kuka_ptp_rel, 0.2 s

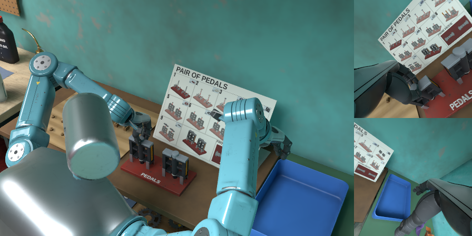R joints 26 134 26 106 120 -80 44, 422 -340 360, 0 0 -100, 97 -26 0, 96, tips 15 -12 123, 21 106 124, 4 106 125. L joints 138 39 -107 131 76 -86 103, 474 147 127, 2 2 -100, -98 -21 -2, 16, tips 16 -30 124, 24 -61 125, 6 -62 124. Torso joints 187. Base. Camera -293 -671 1067, 61 52 -60, 66 -75 1

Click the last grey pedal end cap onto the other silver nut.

R: PTP_REL {A1 0.21, A2 -0.13, A3 -0.07, A4 0.14, A5 -0.03, A6 -0.07, A7 0.02}
L: PTP_REL {A1 0.67, A2 0.05, A3 0.82, A4 -0.41, A5 1.20, A6 -0.48, A7 -0.74}
L: GRIP(1.8)
